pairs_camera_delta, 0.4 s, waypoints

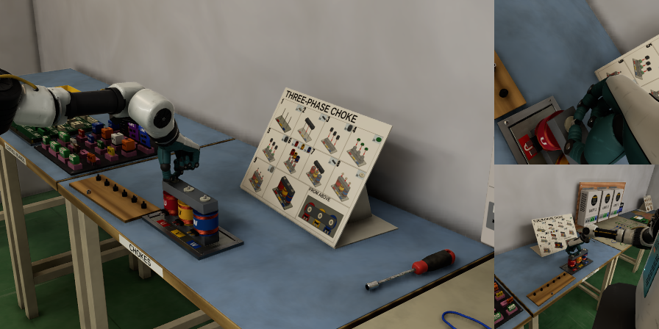R -164 38 1490, 1 94 35, 39 -33 86, 0, tips 18 36 106, 19 57 108, 7 44 69, -10 41 61, -21 40 55. Base. Camera 663, -1 -94 -35

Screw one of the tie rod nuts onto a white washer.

position x=-1 y=+0 z=-1 rotation rx=+0.4 ry=+28.2 rz=+10.9 grip=+1 thumb thumb_x=+0 thumb_y=+6 thumb_z=-3 index index_x=+1 index_y=-6 index_z=-4 middle middle_x=+0 middle_y=+0 middle_z=-4 ring ring_x=+0 ring_y=+0 ring_z=-4 little little_x=+0 little_y=+1 little_z=-3 | base forward=+0 left=-1 turn_left=+0.0
